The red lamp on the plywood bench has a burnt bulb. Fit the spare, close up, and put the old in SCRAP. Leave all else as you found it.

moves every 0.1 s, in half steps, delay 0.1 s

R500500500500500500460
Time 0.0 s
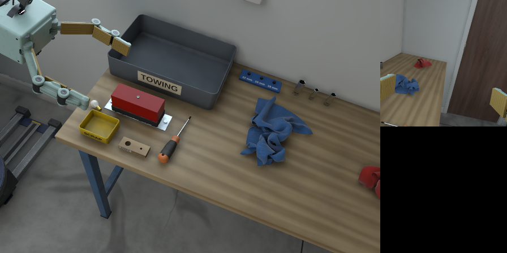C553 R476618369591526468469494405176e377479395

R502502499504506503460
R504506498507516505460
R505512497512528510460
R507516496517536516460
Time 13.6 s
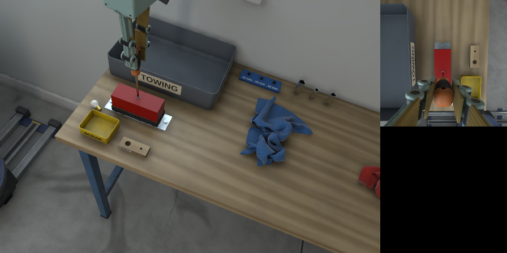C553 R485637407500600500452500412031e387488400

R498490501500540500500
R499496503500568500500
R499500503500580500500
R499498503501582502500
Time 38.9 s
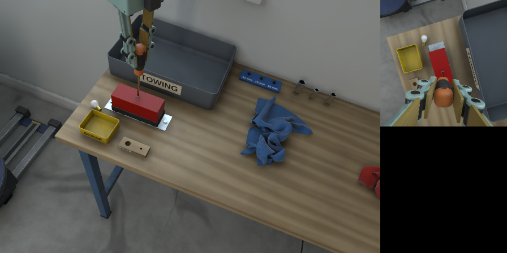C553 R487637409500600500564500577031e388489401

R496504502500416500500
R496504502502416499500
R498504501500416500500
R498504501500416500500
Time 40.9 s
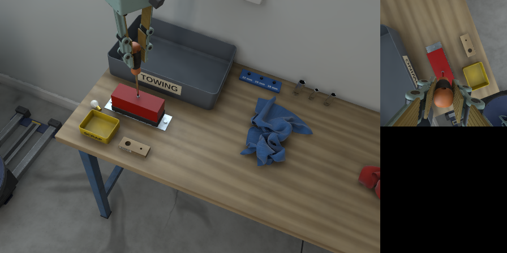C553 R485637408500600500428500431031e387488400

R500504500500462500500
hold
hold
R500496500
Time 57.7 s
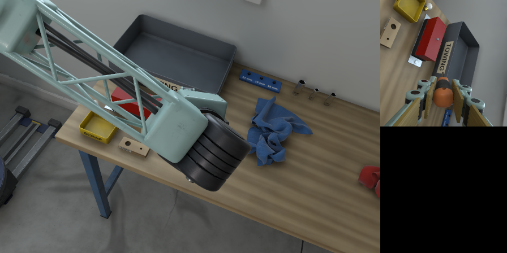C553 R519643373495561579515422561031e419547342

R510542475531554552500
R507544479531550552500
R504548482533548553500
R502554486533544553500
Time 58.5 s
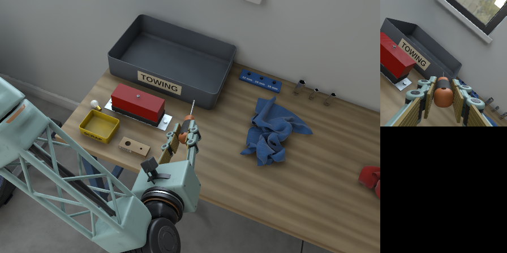C553 R521663366523526594588454491031e419566325

R479594504533530539500
R475600508530526537500
R475600508525522532500
R480576505515514521500
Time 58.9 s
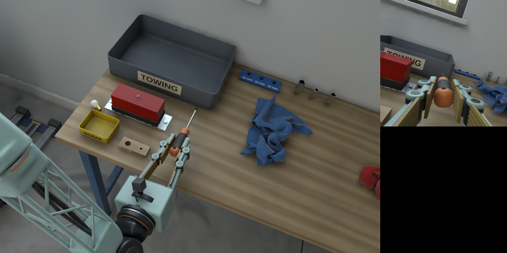C553 R517682366538512592592488463031e420579321

R490548503505506511500
R496526502500500504500
R500516500
R500508500
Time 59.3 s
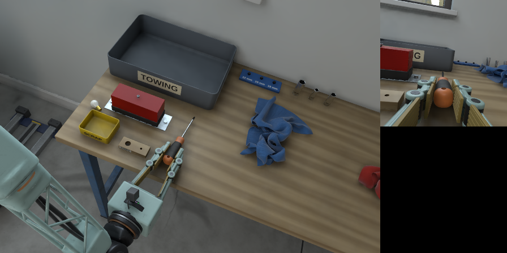C553 R515694367543508590590500456031e421588320

hold
hold
R500500500498500501540
hold
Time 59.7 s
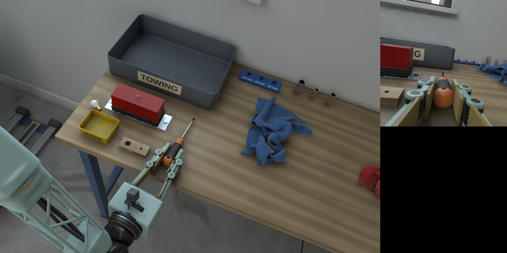C553 R515695367544509590590500456031e421588320

hold
hold
hold
hold
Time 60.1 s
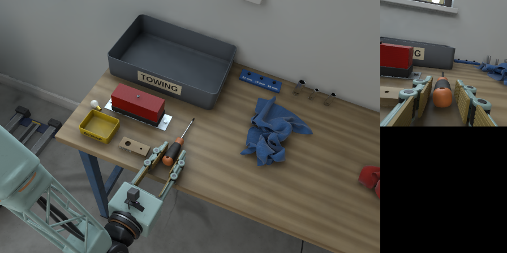C553 R515695367544509590590500456047e421588320

hold
hold
R500496500
R500480500
R498460501499500498500
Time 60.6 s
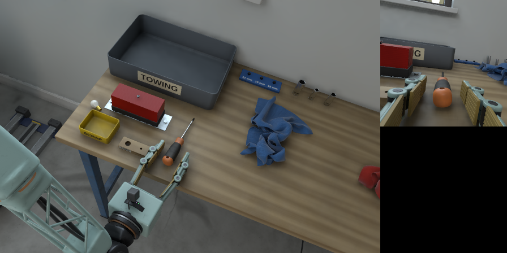C553 R515695367544509590590500456071e421588320

R496436504489492496500
R490426512478478496500
R487438522461460488500
R480464528448446481500
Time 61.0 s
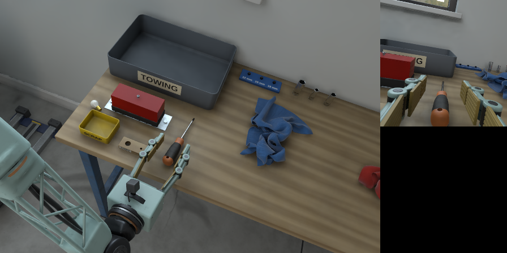C553 R514683368539514591592495462071e419575321

R480482530443434475500
R478488531444430474500
R478494531449426470500
R476494532452424468500
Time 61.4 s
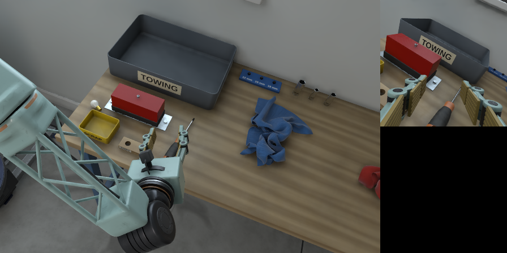C553 R509678374505545589596473509071e421564333

R479494529457422468500
R480492530460420469500
R479496529464416469500
R479492529467414470500
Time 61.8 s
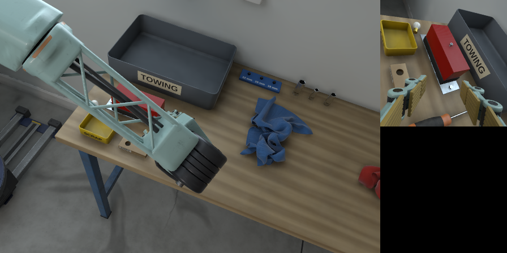C553 R505677380476571566567463564071e426557351

R480492528471414470500
R480492528474412471500
R482492527475412472500
R482492527476410474500
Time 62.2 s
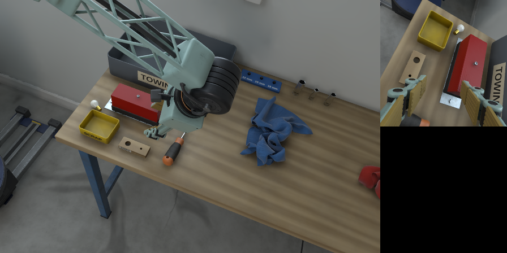C553 R501675385465586537517467593071e426546372

R482492527479408477500
R482492527480408479500
R482492527481408480500
R483490529484408481500
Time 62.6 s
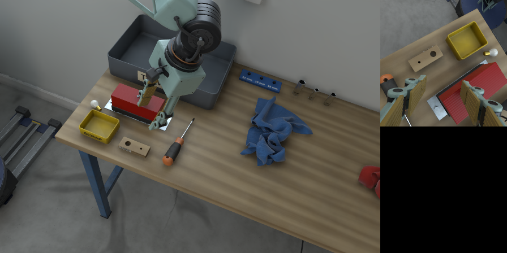C553 R496674390472596499445484582071e420531391

R484490526485408483500
R482490527486408485500
R483490529487408488500
R483490529487408491500
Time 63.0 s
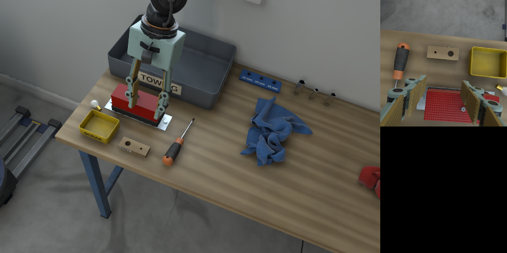C553 R493672396492597477405500532071e409514405

R484492526487410491500
R482490527487410493500
R484492526488410495500
R483494524489412496500
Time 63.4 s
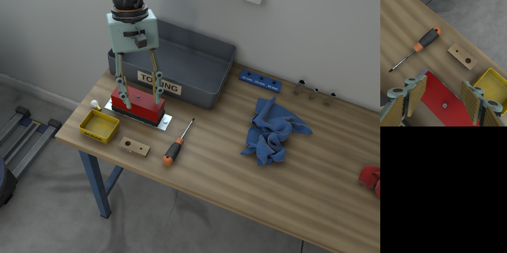C553 R489670401517594471406506465071e399502412

R485498523489418496500
R488504520490426498500
R490516516493440499500
R493526513493454499500
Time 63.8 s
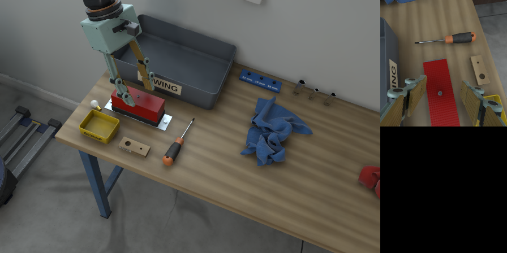C553 R486670406535591479444503417071e392495412

R496538509496468500500
R499546503
R501548497
R504542498
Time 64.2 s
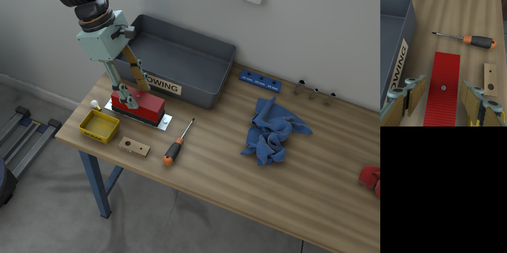C553 R485677408540591485466499406071e395497412

R502530499
R502518499
R500510500
R502504499
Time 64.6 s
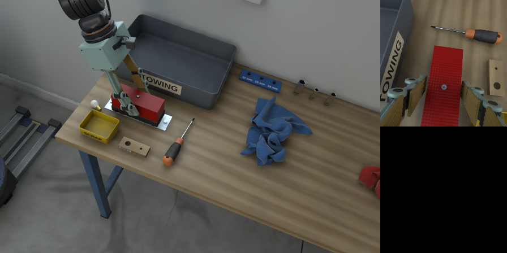C553 R485684408540591485465500406072e399502412

hold
hold
hold
R500500500500498500483
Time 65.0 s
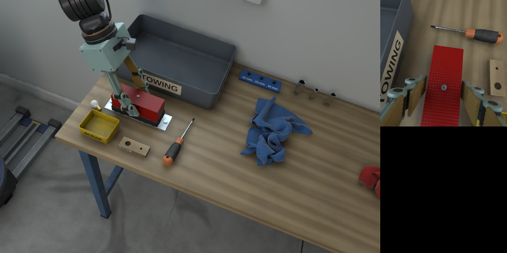C553 R486685408540591485465500406071e399503412

hold
hold
hold
hold
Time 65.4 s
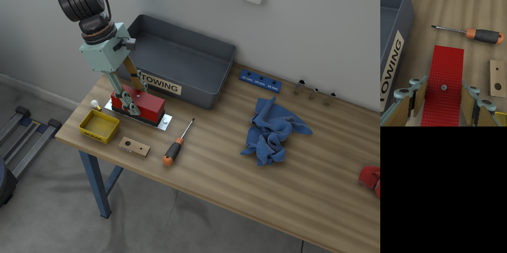C553 R486685408540591485466500406057e399503412

hold
R500496500500500500496
R500490500
R498486501
hold
R500496500
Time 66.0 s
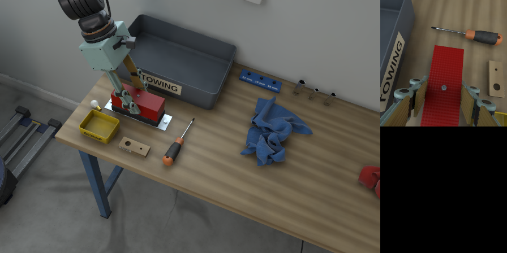C553 R486683408540591485466500406057e398502412

R502496499
R500486500
R500470500
R500448500
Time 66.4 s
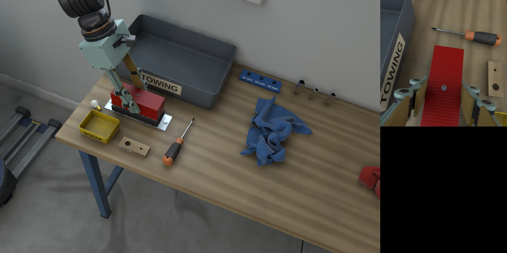C553 R486682408540591485466500406057e398501411

R502426499
R517428489
R545448473
R576476455
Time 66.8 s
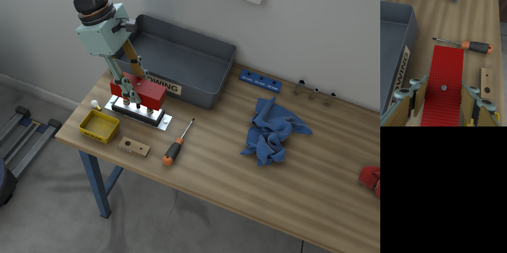C553 R486670408540590486466500406057e390492410

R597490444
R607494437
R612496434
R610498433
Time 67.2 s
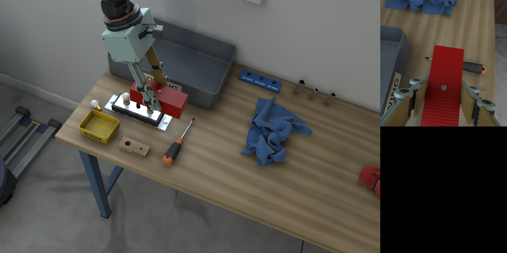C553 R505665397538592486466500406057e397498402

R608500434497502495500
R604510436
R597520440
R588534444
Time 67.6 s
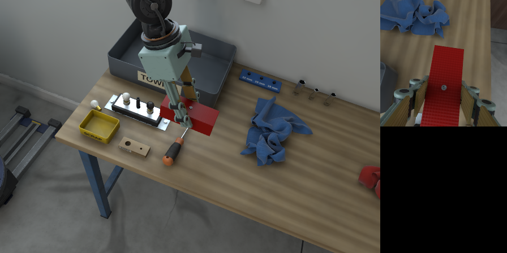C553 R527666385537592486465500406057e407510394

R578546450
R566552458
R553552467
R537540477
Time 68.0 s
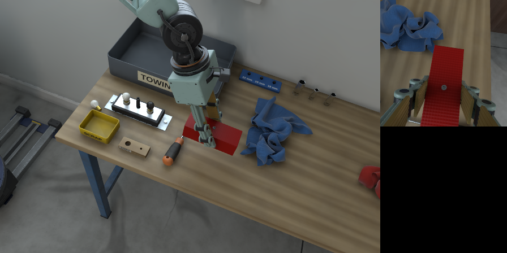C553 R544674375537592486465499406057e417526389

R523526484
R512512492
hold
hold
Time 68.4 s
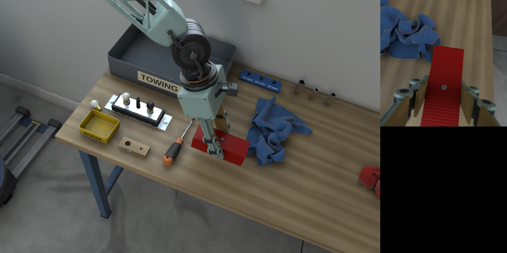C553 R550680371539591485465500406057e421534387

hold
hold
R500530500
R500558500500498500500
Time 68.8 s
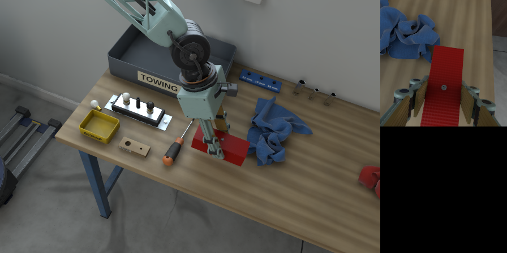C553 R550680371539591485465499406057e421534387

R502564499
R498542501
R498516501
hold
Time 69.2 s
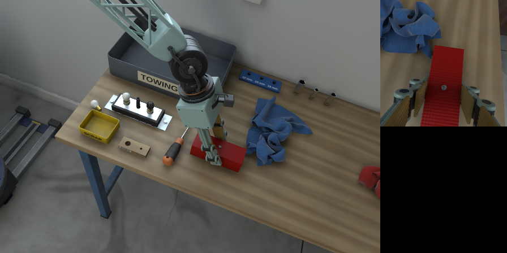C553 R550691371540591485466499406057e424540387

hold
hold
hold
hold
R500502500500500500511
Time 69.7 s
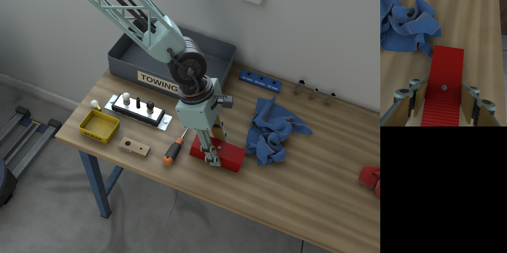C553 R550692371540591485466500406057e425541387

hold
hold
hold
hold
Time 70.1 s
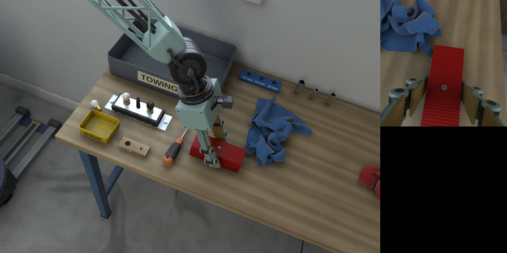C553 R550692371540591485466500406068e425541387

hold
R500490500
R500472500
R492448506
R477428516501504502500
